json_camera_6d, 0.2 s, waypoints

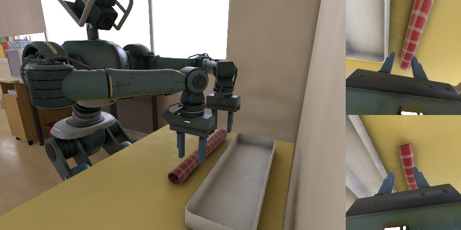R 51 113 571, 1 96 30, -84 -15 53, 51. L 181 47 764, 3 96 29, -83 -14 54, 44. Base. Camera 340, -2 -95 -30
{"right": {"position": [0.051, 0.113, 0.571], "rotation": [-0.547, 0.255, -0.797, -0.837, -0.151, 0.526], "gripper": 0.051}, "left": {"position": [0.181, 0.047, 0.764], "rotation": [-0.554, 0.258, -0.791, -0.832, -0.137, 0.538], "gripper": 0.044}, "base": [0.000, 0.000, 0.000]}

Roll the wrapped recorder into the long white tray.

{"right": {"position": [0.038, 0.148, 0.591], "rotation": [-0.548, 0.254, -0.797, -0.837, -0.155, 0.525], "gripper": 0.056}, "left": {"position": [0.168, 0.082, 0.784], "rotation": [-0.554, 0.259, -0.791, -0.832, -0.148, 0.534], "gripper": 0.056}, "base": [0.000, 0.000, 0.000]}
